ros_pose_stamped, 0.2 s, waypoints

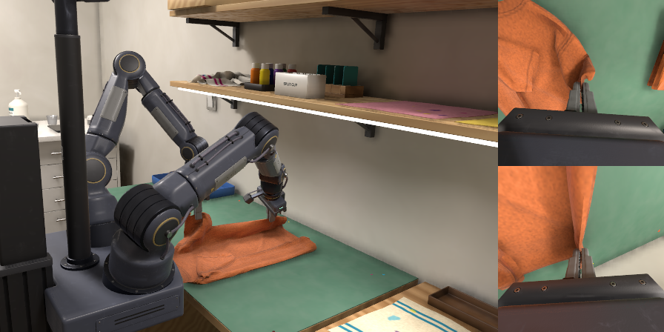R 645 88 65, 34 37 -86, 0 92 40, 2. L 382 140 108, 12 10 -99, 20 97 12, 3. Base. Camera -308 -1040 615, 58 78 -24, 80 -59 4
right_pose: {position: {x: 0.6451, y: 0.0881, z: 0.0647}, orientation: {x: 0.035, y: 0.964, z: 0.200, w: 0.170}}
right_gripper: {position: 0.0025}
left_pose: {position: {x: 0.3816, y: 0.1400, z: 0.1078}, orientation: {x: 0.102, y: 0.992, z: 0.056, w: 0.054}}
left_gripper: {position: 0.0031}
base: {forward: 0.0000, left: 0.0000, turn_left: 0.000}

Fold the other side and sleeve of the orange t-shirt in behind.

right_pose: {position: {x: 0.6444, y: 0.0681, z: 0.0596}, orientation: {x: 0.043, y: 0.953, z: 0.246, w: 0.169}}
right_gripper: {position: 0.0000}
left_pose: {position: {x: 0.3805, y: 0.1169, z: 0.1086}, orientation: {x: 0.054, y: 0.994, z: 0.072, w: 0.063}}
left_gripper: {position: 0.0000}
base: {forward: 0.0001, left: 0.0000, turn_left: 0.000}
